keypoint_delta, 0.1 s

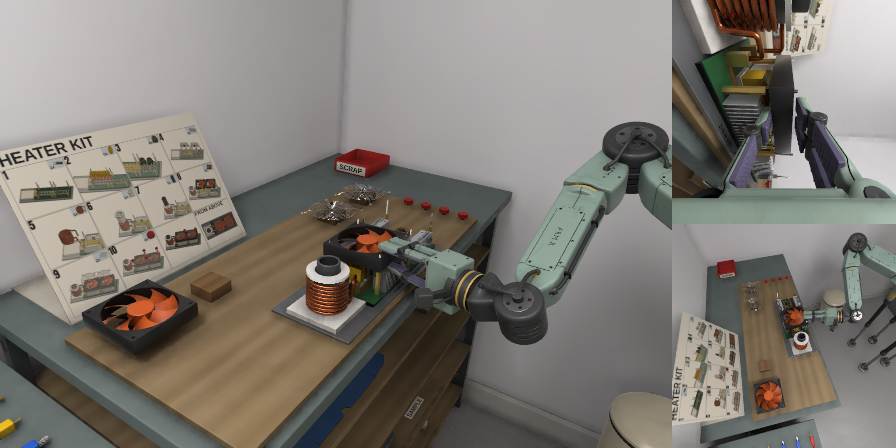R 118 418 766, -67 6 74, -4 -100 4, 29. Base. Camera 514, 2 42 91, 100 -4 0

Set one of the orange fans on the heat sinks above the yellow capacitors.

R500500500500509500500487500
